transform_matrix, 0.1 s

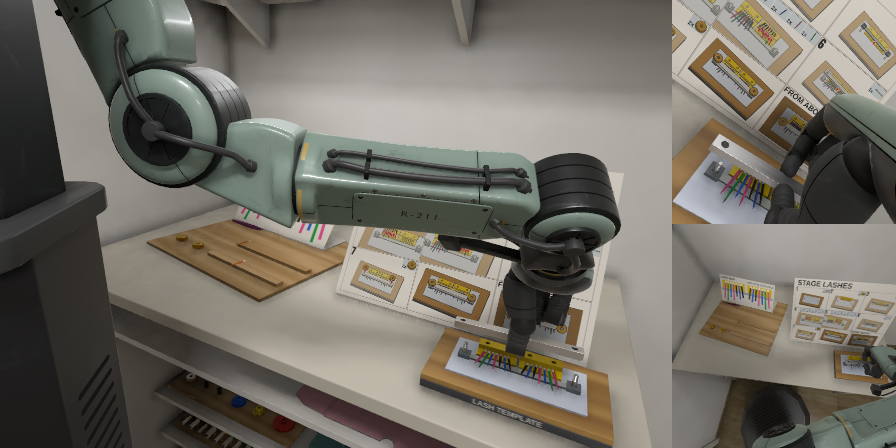R 102 -545 69, 5 -2 -100, 82 -57 6, 2, tips 22 40 128, 24 69 131, 8 54 76, -13 51 67. Base. Camera -353 -259 384, 94 -8 -32, -8 -100 3
matrix: 0.566 0.823 0.051 0.102 0.824 -0.565 -0.025 -0.545 0.008 0.056 -0.998 0.069; gripper: 0.002; thumb: 0.022 0.040 0.128; index: 0.024 0.069 0.131; middle: 0.008 0.054 0.076; ring: -0.013 0.051 0.067
base: 0.000 0.000 0.000

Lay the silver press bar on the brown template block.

matrix: 0.569 0.821 0.044 0.096 0.823 -0.568 -0.028 -0.551 0.002 0.053 -0.999 0.054; gripper: 0.000; thumb: 0.023 0.047 0.126; index: 0.025 0.062 0.127
